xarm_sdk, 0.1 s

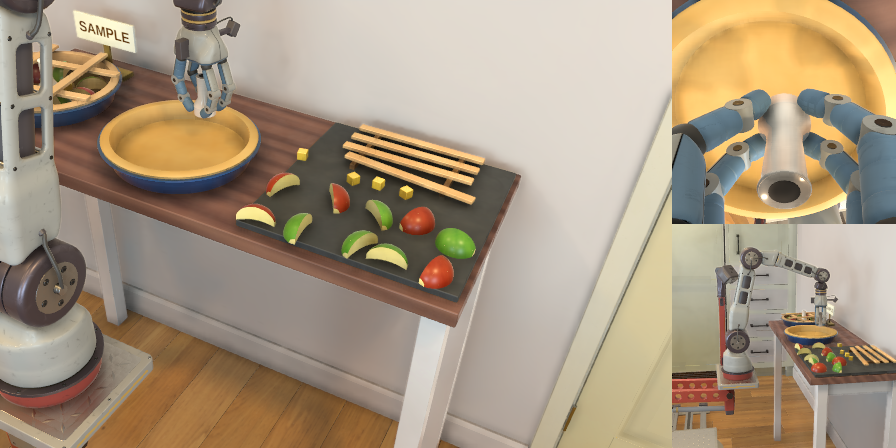R 764 -12 101, 1 -1 -100, -20 -98 1, 18, tips 19 -17 146, 18 18 146, -18 18 147, -18 -17 146. Base. Camera -177 -669 683, 75 30 -60, 42 -91 7
arm.set_servo_cartesian([763.7, -12.4, 100.8, 179.5, -0.6, -11.6])
arm.set_gripper_position(123)
arm.move_thumb(18.8, -16.5, 146.5)
arm.move_index(18.4, 17.7, 146.4)
arm.move_middle(-18.4, 17.8, 146.6)
arm.move_ring(-18.4, -17.4, 146.4)
base.move(0.0, 0.0, 0.0)

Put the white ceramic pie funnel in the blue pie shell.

arm.set_servo_cartesian([734.7, 4.6, 97.7, 179.8, -0.1, -3.4])
arm.set_gripper_position(23)
arm.move_thumb(18.5, -8.1, 143.6)
arm.move_index(18.4, 5.2, 141.9)
arm.move_middle(-18.4, 4.7, 141.9)
arm.move_ring(-18.4, -5.3, 142.1)
base.move(0.0, 0.2, 0.0)
